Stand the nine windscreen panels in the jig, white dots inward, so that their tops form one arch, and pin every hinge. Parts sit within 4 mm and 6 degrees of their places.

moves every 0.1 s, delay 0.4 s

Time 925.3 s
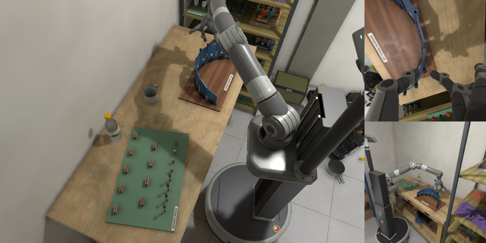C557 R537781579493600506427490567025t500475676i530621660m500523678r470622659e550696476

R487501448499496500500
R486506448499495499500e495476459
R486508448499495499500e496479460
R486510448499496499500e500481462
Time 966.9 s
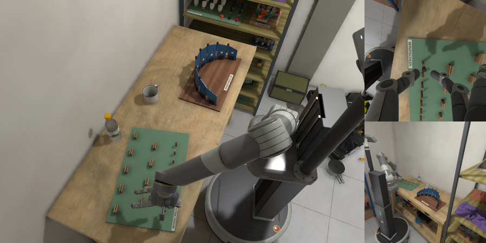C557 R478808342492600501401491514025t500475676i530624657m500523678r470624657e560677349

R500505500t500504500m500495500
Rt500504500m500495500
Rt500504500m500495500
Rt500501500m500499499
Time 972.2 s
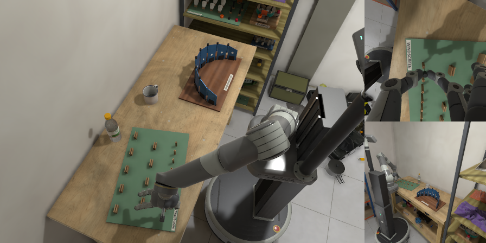C557 R478809342491600501402491515006t500484675i530610668m500513678r470611668e561676350

Ri500492504
R501499501
R502494504
R503490510500499500500e506493506
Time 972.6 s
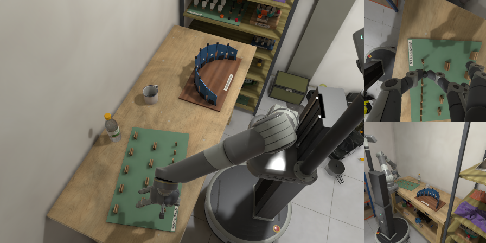C557 R477802342491600501402491515006t500484675i530601673m500513678r470605672e563674351

R508487524500497500500e507486514
R513487538500496499500e508479524
R516488546500495499500e508478529
R517490548500494500500e508479531
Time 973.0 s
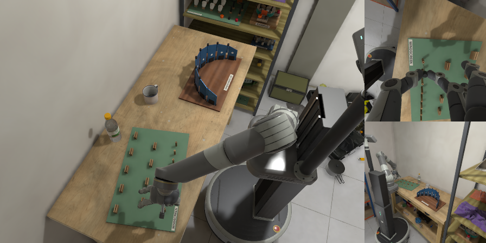C557 R478800343491600501402491515006t500484675i530594676m500513678r470605672e564673353

R517492549500494500500e508480532
R517493550500495499500e507483531
R517493550500495499500e508485531
R517493549500494499500e509486531
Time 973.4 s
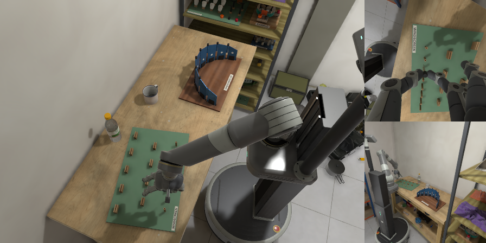C557 R484795360491600500401491507006t500484675i530594676m500513678r470605672e568663365

R517493549501494500500
R516493549501495500500
R517493549500495499500
R517494549500494499500
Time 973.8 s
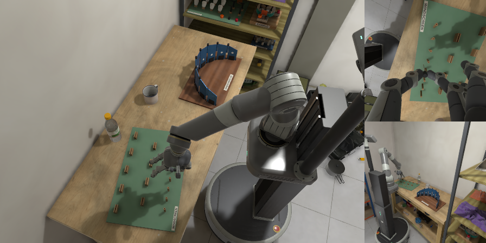C557 R492791382491600499400491499006t500484675i530594676m500513678r470605672e572656380

R516494549501494499500
R516493549501494499500
R517493549501495500500
R517494549501495500500
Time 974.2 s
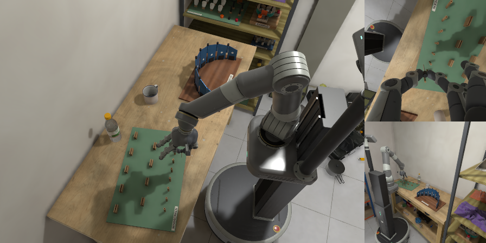C557 R499788404491600497401491490006t500484675i530594676m500513678r470605672e577651394

R516493549500494499500
R516493549500494499500
R516494549501495500500e497500505
R517494549501495500500
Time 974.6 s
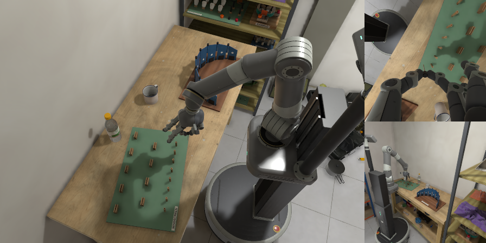C557 R507785426491600497402491481006t500484675i530594676m500513678r470605672e582649404

R516493549501494499500
R516494550501494499500
R516494549500494499500
R517494549500494499500
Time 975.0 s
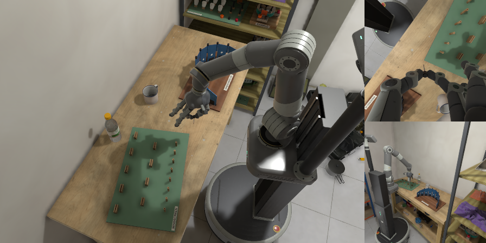C557 R514782448491600496404491472006t500484675i530594676m500513678r470605672e581649407

R517494549501495500500
R516495549501495500500
R516497548501494500500e474511517
R516499546500494500500
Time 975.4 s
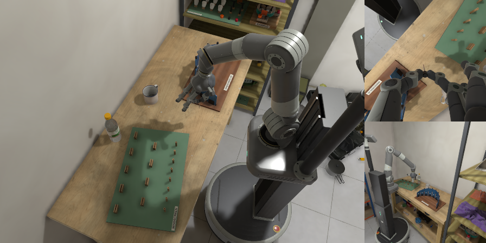C557 R522779470493600495407491463006t500484675i530594676m500513678r470605672e573651411

R513503539500496499500
R511507530501497500500
R506509517
R503508507
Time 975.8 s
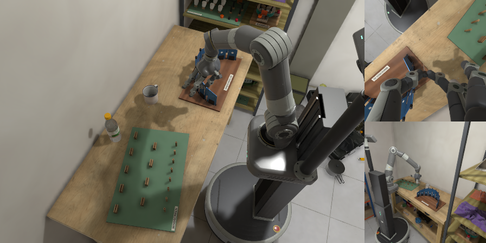C557 R529778492493600494411491455006t500484675i530594676m500513678r470605672e562656419

R501506502
R500505500
R500504500
R500502500
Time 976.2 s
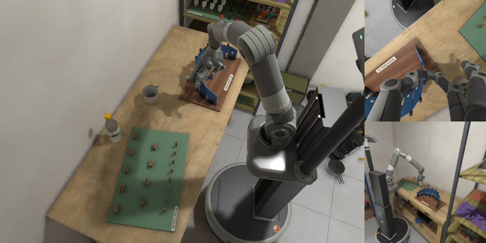C557 R533781503493600494413491452006t500484675i530594676m500513678r470605672e557659426

hold
hold
R500504500
R500508500
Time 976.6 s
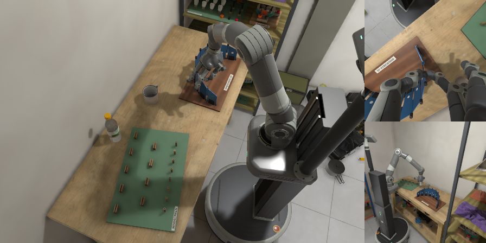C557 R533783503493600494413491452006t500484675i530594676m500513678r470605672e556660426

R500511500
R500514499
R500518500
R500520500e487509507
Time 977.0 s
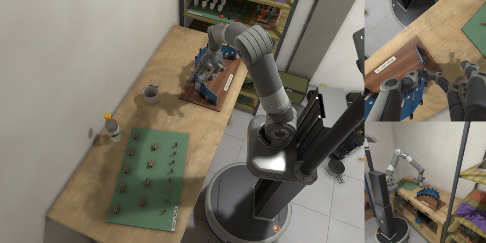C557 R533785503493600495413491452006t500484675i530594676m500513678r470605672e555660427

R500522500
R500522500
R501518500
R501513500
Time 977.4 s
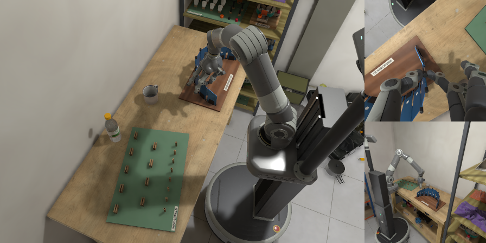C557 R533792503493600494413491452006t500484675i530594676m500513678r470605672e551663430

R500507499
hold
R500501500
hold
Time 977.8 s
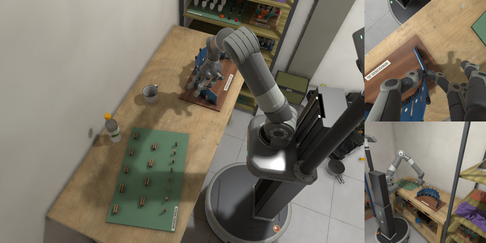C557 R534801503493600494413491452006t500484675i530594676m500513678r470605672e547666433

Rt500512495m500481491
Rt500504499m500493498r500501499
R500500500t500499500m500501500r500501500
Rt500498500m500502500
Rt500496500m500503500r500502499
R499500500t500496500m500503500
R499498500t500486500i500514492m500513500r500510493
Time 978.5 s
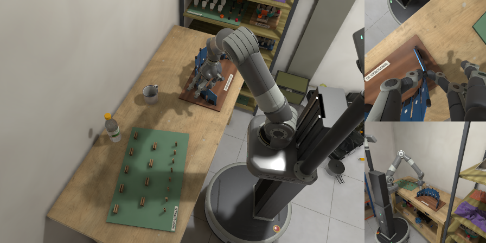C557 R534801503493600495413491452007t500484675i530594676m500514678r470604673e547666433

R500497500t500484500i500520489m500517500r500514490
R500496500t500487500i500522487m500514500
R500493500i500515490r500510492
R501486500i500512491r500507494
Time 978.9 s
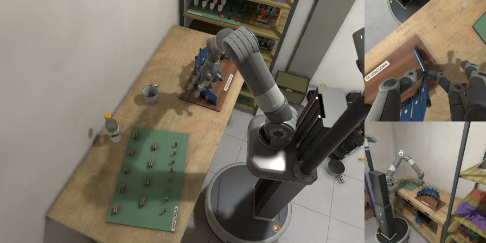C557 R533801503493600494413491452014t500480676i530594676m500517678r470606672e547666433

R504471499i500508493r500506495
R507458497t500499500e522483482
R513454494i500503498e528481479
R517457492
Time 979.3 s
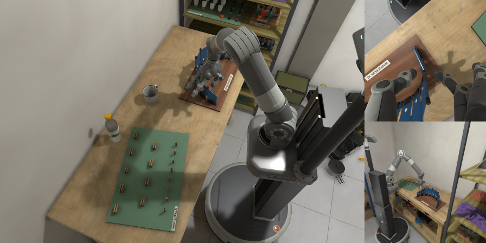C557 R533798503493600495413491452043t500466676i530617663m500532678r470620661e549665432

R519465492r500501499
R518473493
R513483494
R508491496
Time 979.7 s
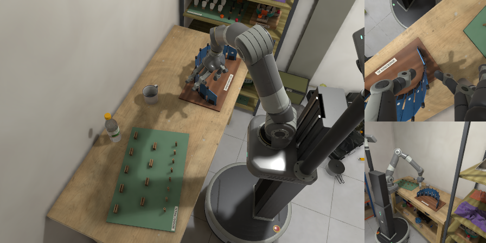C557 R538780501493600495413491452045t500465676i530624657m500533678r470624658e563656423

R504496498
Rr500502498
hold
hold
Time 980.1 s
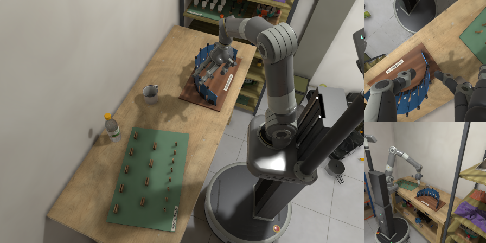C557 R544770498493600495413491452045t500465676i530625657m500533678r470623658e574651420

hold
hold
hold
hold
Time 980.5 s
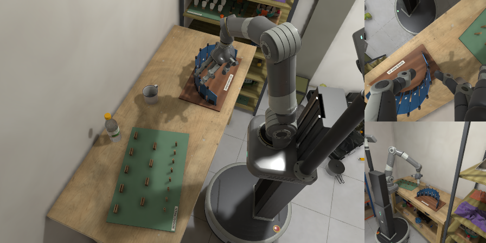C557 R545769498493600495413491452045t500465676i530625657m500533678r470623659e574651419

hold
hold
hold
hold
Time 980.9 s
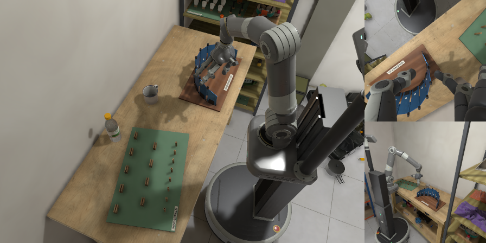C557 R545769498493600495413491452045t500465676i530625657m500533678r470623659e574651419

hold
hold
hold
hold
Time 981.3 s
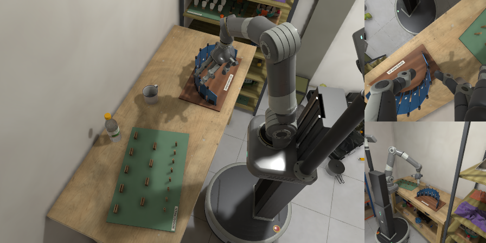C557 R545769498493600495413491452045t500465676i530625657m500533678r470623659e574651419

done
